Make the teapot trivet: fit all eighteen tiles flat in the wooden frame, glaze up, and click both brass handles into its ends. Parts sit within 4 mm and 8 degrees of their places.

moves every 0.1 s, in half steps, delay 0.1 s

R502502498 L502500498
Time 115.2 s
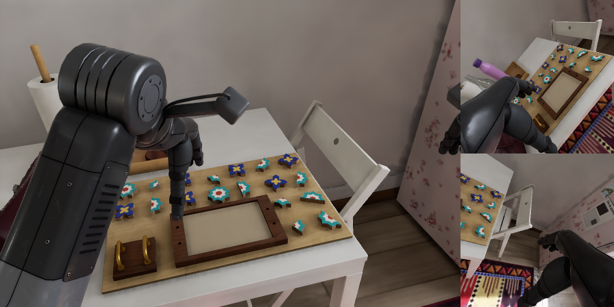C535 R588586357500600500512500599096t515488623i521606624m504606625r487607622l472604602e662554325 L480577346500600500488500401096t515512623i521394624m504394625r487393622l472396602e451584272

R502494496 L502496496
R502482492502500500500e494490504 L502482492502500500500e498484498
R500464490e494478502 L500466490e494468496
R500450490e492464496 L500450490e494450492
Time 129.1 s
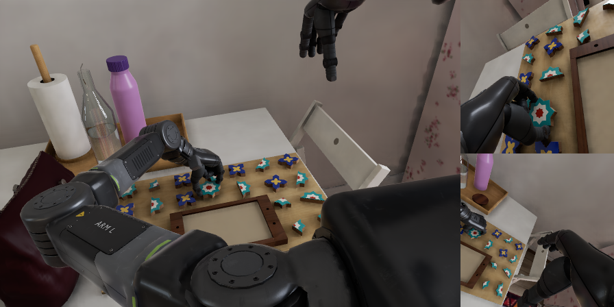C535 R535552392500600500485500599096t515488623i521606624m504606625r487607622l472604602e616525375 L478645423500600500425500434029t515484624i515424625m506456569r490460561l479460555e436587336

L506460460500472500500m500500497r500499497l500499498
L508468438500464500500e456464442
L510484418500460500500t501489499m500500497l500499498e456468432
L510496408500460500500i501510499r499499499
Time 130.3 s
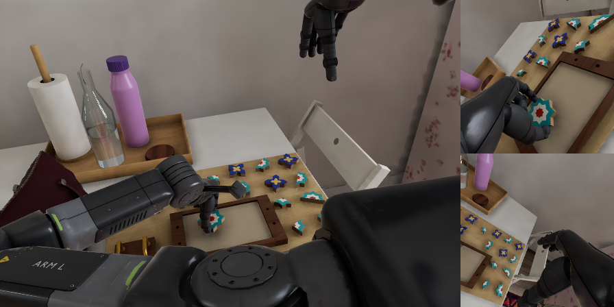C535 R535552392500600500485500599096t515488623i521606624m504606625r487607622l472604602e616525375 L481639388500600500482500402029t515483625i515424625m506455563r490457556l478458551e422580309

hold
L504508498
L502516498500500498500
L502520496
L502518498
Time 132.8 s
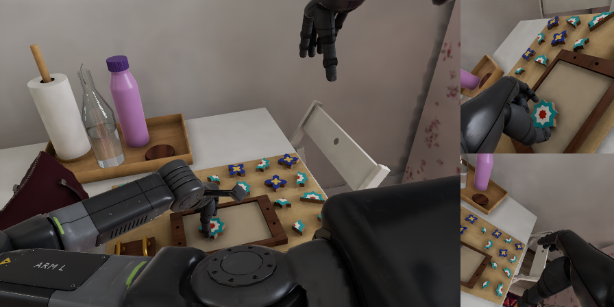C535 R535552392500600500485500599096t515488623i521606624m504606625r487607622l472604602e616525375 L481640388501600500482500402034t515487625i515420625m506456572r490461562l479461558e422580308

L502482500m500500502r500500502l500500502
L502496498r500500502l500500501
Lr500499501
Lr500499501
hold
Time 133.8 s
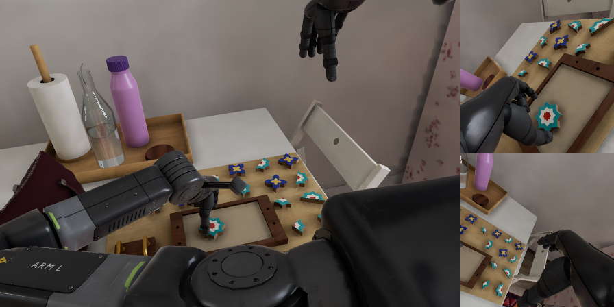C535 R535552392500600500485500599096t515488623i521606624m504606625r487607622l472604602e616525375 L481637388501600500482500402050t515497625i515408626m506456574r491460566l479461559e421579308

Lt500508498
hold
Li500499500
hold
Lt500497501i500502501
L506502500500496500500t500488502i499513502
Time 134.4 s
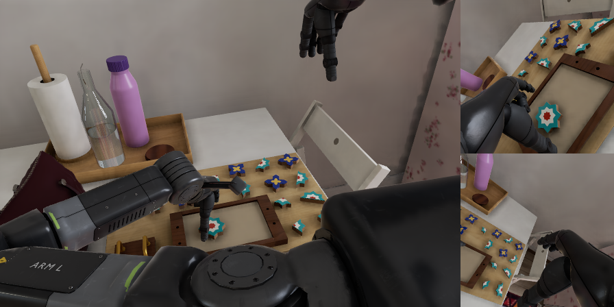C535 R535552392500600500485500599096t515488623i521606624m504606625r487607622l472604602e616525375 L481637388501600500482500402072t515513623i515394624m506456574r491460566l479461559e421579308

L512502504500490500500t500484501i499518497
L524504508500484500500t500486497i500514495e510502532
L534506514500480500500t500490492i500511487
L544506520500478502500t501489485i502511486
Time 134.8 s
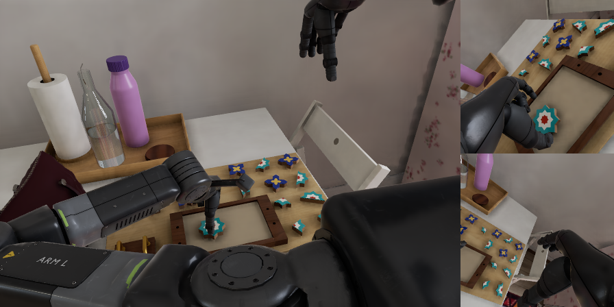C535 R535552392500600500485500599096t515488623i521606624m504606625r487607622l472604602e616525375 L485638390501600500492500400043t515494621i515416618m506456574r491460566l479461559e423580314

L552508522500476502500t501491486i502511489
L554508524500476500500t501489490i501510495
L554508524500478500500t501491496i500502499
L554508524500478502500t500496498i500500499m500500499l500500499
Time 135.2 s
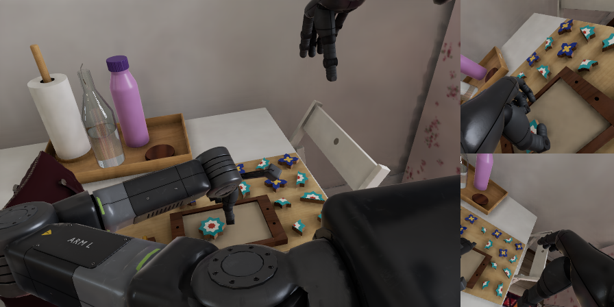C535 R535552392500600500485500599096t515488623i521606624m504606625r487607622l472604602e616525375 L495639395501600500508499400023t516480607i517428607m506456574r491460566l479461559e430586327

L556508524502478502500i500503500m500501500l501500500
L556508522502478500500t500498500m500500501e552516566
L556510522500478500500m500500501l500500501
L554508524500478502500t501497500
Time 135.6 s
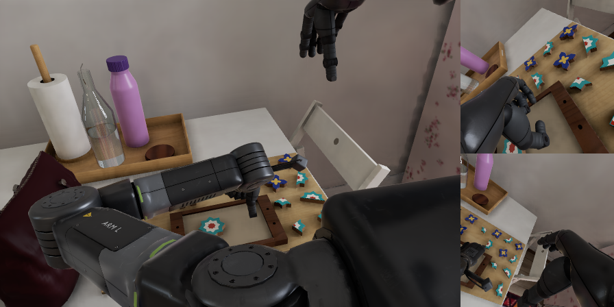C535 R535552392500600500485500599096t515488623i521606624m504606625r487607622l472604602e615525375 L505641399501600500522500402020t516478606i517430607m506457575r491460566l479461559e437589337

L554508524500478502500t500499500i500502500m500500499
L554508524500478500500t500497499i500504499m500500497r499500498l500500498
L554510524500478500500t500501500i500501500m500500499r499500500l501500500
L550514522500478502500t501499500i500498500m500500501e564512544
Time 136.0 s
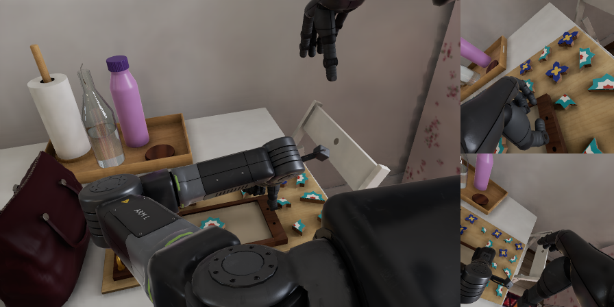C535 R535552392500600500485500599096t515488623i521606624m504606625r487607622l472604602e615525375 L515642404500600500537500407015t517475606i517433607m506457573r490460565l479461559e450593348

L544520518500478502500l500500501e560510536
L534522514502480500500t500499500r500500501
L522520508502482500500
L512514502500488500500
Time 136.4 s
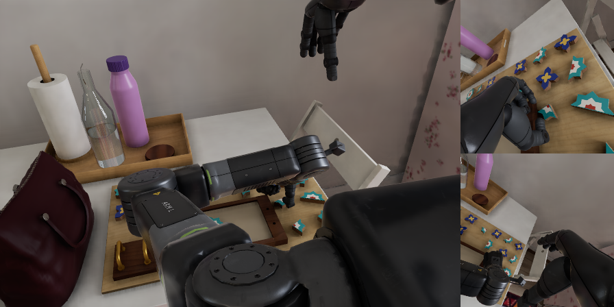C535 R536552392500600500485500599096t515488623i521606624m504606625r487607622l472604602e615525375 L524646408500600500551500414016t517475606i517431607m506457574r490460566l478461560e463597356

hold
hold
L500502500
hold
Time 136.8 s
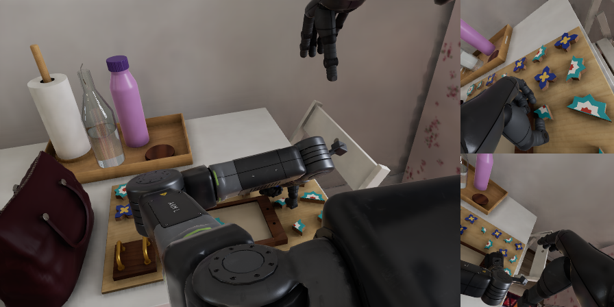C535 R536552392500600500485500599096t515488623i521606624m504606625r487607622l472604602e615525375 L524647409500600500553500415016t517475606i517431607m506457574r490460566l478461560e464597357

L500504498
L500512498
L500520498
L500524500
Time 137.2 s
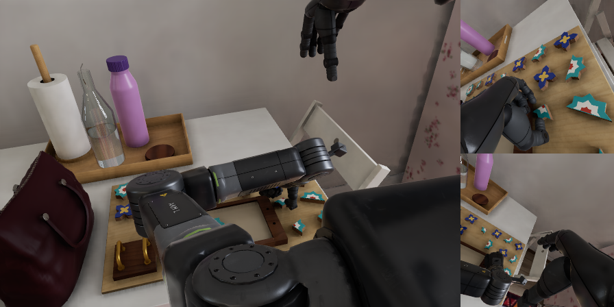C535 R536552392500600500485500599096t515488623i521606624m504606625r487607622l472604602e615525375 L524648409500600500553500415016t517475606i517431607m506457574r490460566l478461560e464598357

L500520498
hold
hold
hold
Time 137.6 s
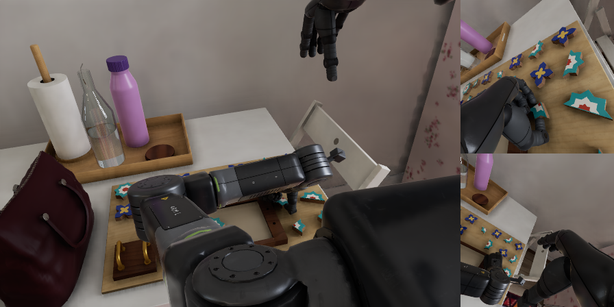C535 R536552392500600500485500599096t515488623i521606624m504606625r487607622l472604602e615525375 L524651409500600500553500415016t517475606i517431607m506457574r490460566l478461560e465600356

Lt500497500i500503500
Lt500495500i500505500
hold
Li500505500
Li500505500
Lt500503500i500501500
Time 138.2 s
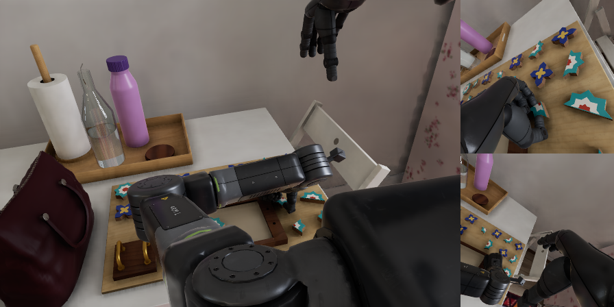C535 R536552392500600500485500599096t515488623i521606624m504606625r487607622l472604602e615525375 L524651409500600500553500415009t517470606i518436608m506457574r490460566l478461560e465599356

Lt500500499i500501499m500500499r500500499l501500499
Lt501496498i501503498m500500497r500500497l501500497
L500500500i501504498
L500492500t501495499i501506498m500500497r500500497l501500497
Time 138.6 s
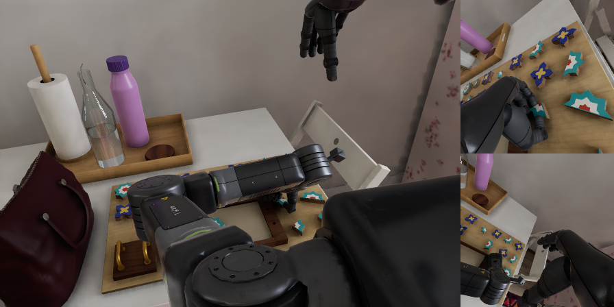C535 R536552392500600500485500599096t515488623i521606624m504606625r487607622l472604602e615525375 L524651409500600500553500415009t518470606i518437607m506457572r490460564l479461558e465599356

L500482498t500496499m500500497r500500497l501500497
L496472498500504500500m500500497
L486464498500510500500t500495498m500500497r500500497l500500498
L466460496500520500500m500500497r500499497l500500498e450464486
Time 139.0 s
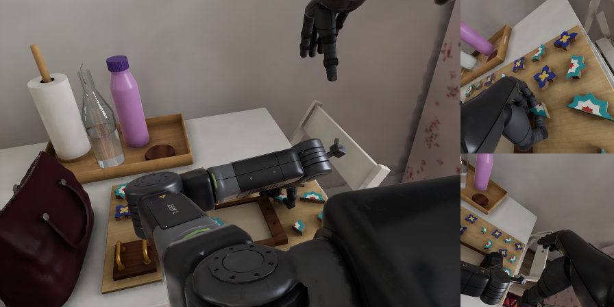C535 R536552392500600500485500599096t515488623i521606624m504606625r487607622l472604602e615525375 L523647409500600500552500414008t518470606i518437608m506457568r490460561l479461555e464598356

L446466494500528500500e428462470
L430482494500534500500m500500497r500499498l500499498e418468452
L430502494500534500500e422480444
L446512494500528500500e440486452
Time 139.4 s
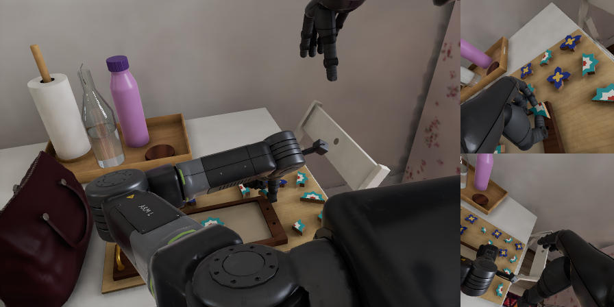C535 R535552392500600500485500599096t515488623i521606624m504606625r487607622l472604602e615525375 L510642408500600500531500405008t518470606i518437608m506456564r490459558l479460552e448591347

L466514496500522500500i501506497m500499498r500499499l500499499
L486506498
L496504498
Lm500499500r499499499l500499499
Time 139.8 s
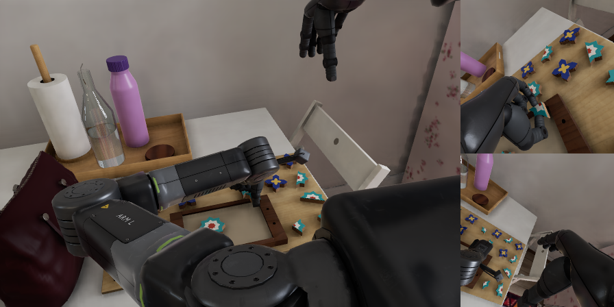C535 R535552392500600500485500599096t515488623i521606624m504606625r487607622l472604602e615525375 L506643407500600500522500402009t518470606i518437608m506456563r490459557l478459551e443590343

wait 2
L500504498500502500500
L498512496
L498518496500502500500
L500520498
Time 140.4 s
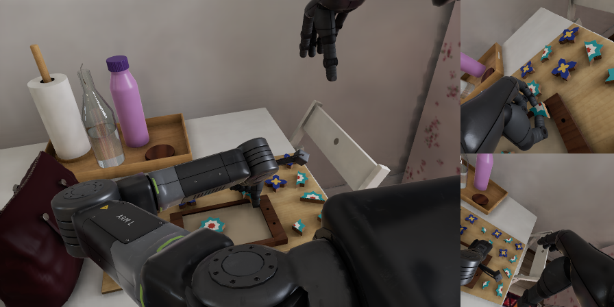C535 R535552392500600500485500599096t515488623i521606624m504606625r487607622l472604602e615525375 L505645407500600500521500402009t518470606i518437608m506455563r490458556l478458551e442591342

L502516500
L502514500
L502510500
hold
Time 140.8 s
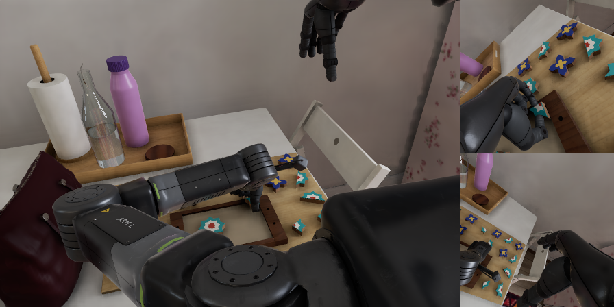C535 R535552392500600500485500599096t515488623i521606624m504606625r487607622l472604602e615525375 L505647407500600500521500402009t518470606i518437608m506455563r490458556l478458551e442592342

L502504500
hold
hold
Lt499496498r500499500
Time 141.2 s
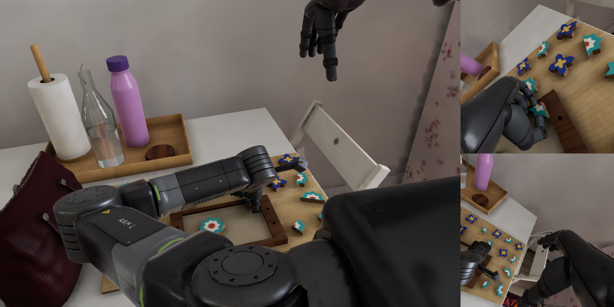C535 R535552392500600500485500599096t515488623i521606624m504606625r487607622l472604602e615525375 L505648407500600500521500402009t518470606i518437608m506455563r490458556l478458551e443593342

Lt500498499i501503499
Lt500501500i500500501r500501500
Li500499500r500501500
Lt500502500i500498500
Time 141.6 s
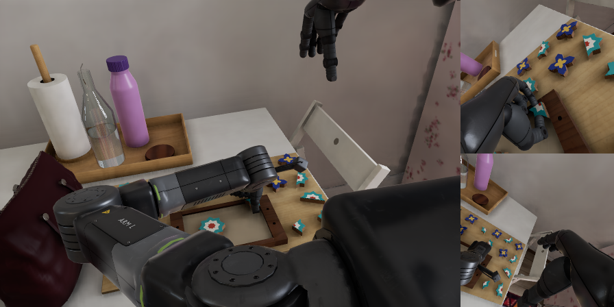C535 R535552392500600500485500599096t515488623i521606624m504606625r487607622l472604602e615526375 L505648407500600500521500402011t518471606i518436608m506455563r490458556l478458551e443593342

Lt500503500i500497499
Lt500504501i500496500
Lt499504500i499496500
Lt499502500m500501503r500501502l500501501
Li499498500
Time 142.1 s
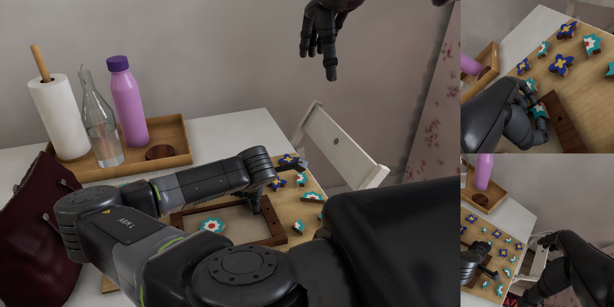C535 R535552392500600500485500599096t515488623i521606624m504606625r487607622l472604602e615525375 L505648407500600500521500402017t517476607i517432608m506455563r490458556l478458551e443593342

Li499498500l500500501
L502494498l501500501
L502482498
L508476494502494500500i500501500m500500502r500500502l501501502
